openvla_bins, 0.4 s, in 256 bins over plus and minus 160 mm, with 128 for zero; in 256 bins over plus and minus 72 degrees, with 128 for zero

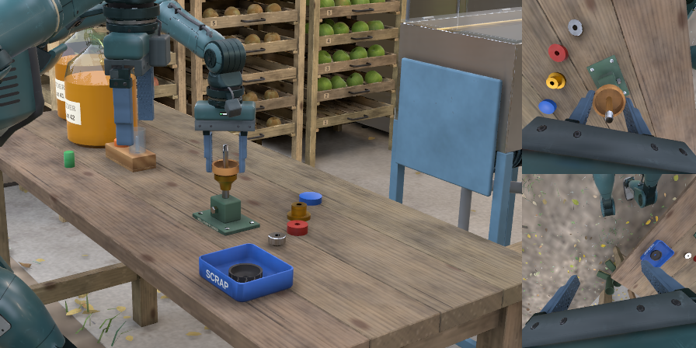R -161 -66 1125, -1 95 32, 9 -32 94, 110. L -67 -17 1649, -1 95 31, -100 -1 2, 51. Base. Camera 622, 1 -95 -32

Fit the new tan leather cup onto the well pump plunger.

128 128 128 128 128 128 255 128 129 128 128 128 128 157 128 128 128
